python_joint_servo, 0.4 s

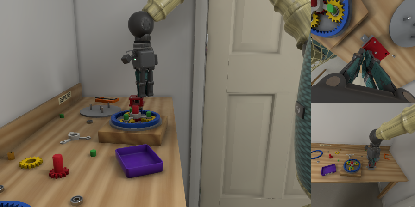R joints 149 31 20 118 -50 -54 3, 634 -261 96, -4 -4 -100, 61 -79 0, 6. Torso joints 496. Camera 392 642 295, 21 -94 -25, -98 -22 0
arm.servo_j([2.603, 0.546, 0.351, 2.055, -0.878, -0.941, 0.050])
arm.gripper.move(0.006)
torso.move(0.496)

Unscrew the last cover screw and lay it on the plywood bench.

arm.servo_j([2.578, 0.611, 0.415, 2.053, -0.964, -1.001, -0.271])
arm.gripper.move(0.000)
